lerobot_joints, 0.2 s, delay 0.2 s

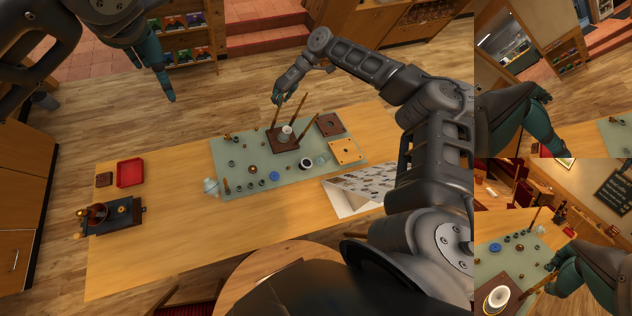R joints 82 68 -89 72 127 -81 -89, 526 -443 272, 0 0 -100, 5 100 0, 21, tips 15 29 124, 24 64 125, 6 65 125, -10 40 66. L joints 110 14 -77 89 73 -98 72, 531 -39 564, 0 0 -100, -100 0 0, 96, tips 15 12 123, 21 -106 124, 4 -106 125, -13 -107 122. Torso joints 498. Head -31 67. Camera 210 -30 798, 33 -20 -92, -52 -86 0
{"right_j1.pos": 81.7, "right_j2.pos": 68.4, "right_j3.pos": -88.8, "right_j4.pos": 71.9, "right_j5.pos": 126.7, "right_j6.pos": -80.7, "right_j7.pos": -89.4, "right_grip.pos": 22, "right_thumb_x.pos": 15.1, "right_thumb_y.pos": 28.8, "right_thumb_z.pos": 124.2, "right_index_x.pos": 24.0, "right_index_y.pos": 64.3, "right_index_z.pos": 125.2, "right_middle_x.pos": 5.8, "right_middle_y.pos": 64.9, "right_middle_z.pos": 125.1, "right_ring_x.pos": -9.8, "right_ring_y.pos": 40.4, "right_ring_z.pos": 66.0, "left_j1.pos": 109.6, "left_j2.pos": 14.3, "left_j3.pos": -77.2, "left_j4.pos": 89.3, "left_j5.pos": 72.8, "left_j6.pos": -97.8, "left_j7.pos": 71.9, "left_grip.pos": 100, "left_thumb_x.pos": 15.1, "left_thumb_y.pos": 12.0, "left_thumb_z.pos": 123.1, "left_index_x.pos": 21.1, "left_index_y.pos": -105.7, "left_index_z.pos": 124.2, "left_middle_x.pos": 4.0, "left_middle_y.pos": -106.2, "left_middle_z.pos": 125.3, "left_ring_x.pos": -12.5, "left_ring_y.pos": -106.9, "left_ring_z.pos": 121.6, "t1.pos": 498.0, "pan.pos": -31.0, "tilt.pos": 67.1}

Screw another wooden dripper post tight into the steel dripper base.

{"right_j1.pos": 83.7, "right_j2.pos": 56.3, "right_j3.pos": -90.6, "right_j4.pos": 57.7, "right_j5.pos": 122.3, "right_j6.pos": -101.7, "right_j7.pos": -117.9, "right_grip.pos": 22, "right_thumb_x.pos": 14.7, "right_thumb_y.pos": 28.3, "right_thumb_z.pos": 124.3, "right_index_x.pos": 24.1, "right_index_y.pos": 64.9, "right_index_z.pos": 125.3, "right_middle_x.pos": 5.8, "right_middle_y.pos": 65.6, "right_middle_z.pos": 125.0, "right_ring_x.pos": -9.8, "right_ring_y.pos": 40.4, "right_ring_z.pos": 65.4, "left_j1.pos": 109.5, "left_j2.pos": 14.3, "left_j3.pos": -77.2, "left_j4.pos": 89.3, "left_j5.pos": 72.9, "left_j6.pos": -97.8, "left_j7.pos": 72.0, "left_grip.pos": 100, "left_thumb_x.pos": 15.1, "left_thumb_y.pos": 12.0, "left_thumb_z.pos": 123.1, "left_index_x.pos": 21.1, "left_index_y.pos": -105.7, "left_index_z.pos": 124.2, "left_middle_x.pos": 4.0, "left_middle_y.pos": -106.2, "left_middle_z.pos": 125.3, "left_ring_x.pos": -12.5, "left_ring_y.pos": -106.9, "left_ring_z.pos": 121.6, "t1.pos": 498.4, "pan.pos": -31.0, "tilt.pos": 67.1}
